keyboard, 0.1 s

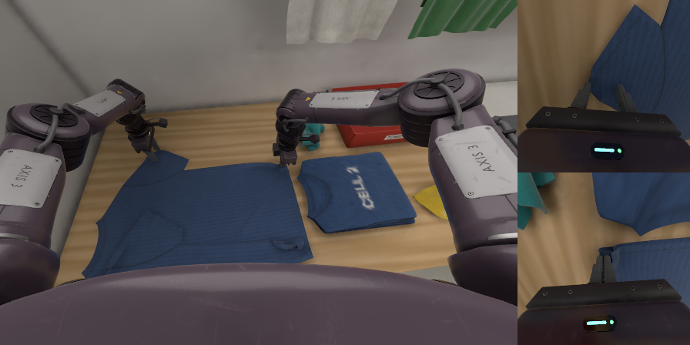R 92 640 436, -1 100 5, 14 5 -99, 2. L -409 647 489, 0 100 0, 14 0 -99, 47. Base. Head 0 58. Camera 676, 0 85 52, 100 0 0

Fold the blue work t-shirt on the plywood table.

R> x2 L> f3
